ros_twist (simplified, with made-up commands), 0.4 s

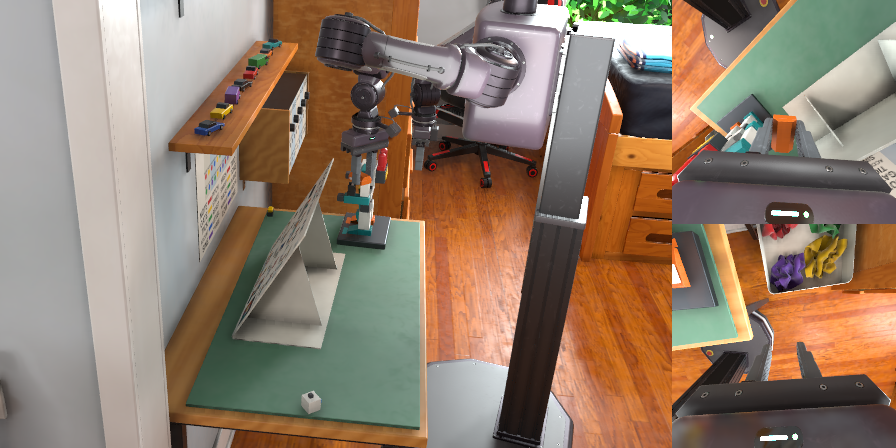R 304 -320 140, 0 0 -100, 18 -98 0, 36. L 356 90 244, 0 0 -100, 53 85 0, 31. Base. Camera -101 1713 954, 27 -85 -45, -94 -32 4

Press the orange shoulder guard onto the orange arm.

right_twist: {linear: {x: 0.000, y: -0.001, z: 0.000}, angular: {x: 0.00, y: 0.00, z: 0.00}}
right_gripper: {position: 0.036}
left_twist: {linear: {x: 0.053, y: -0.246, z: 0.075}, angular: {x: 0.01, y: 0.00, z: -0.79}}
left_gripper: {position: 0.026}
cmd_vel: {linear: {x: 0.000, y: 0.000}, angular: {z: 0.000}}
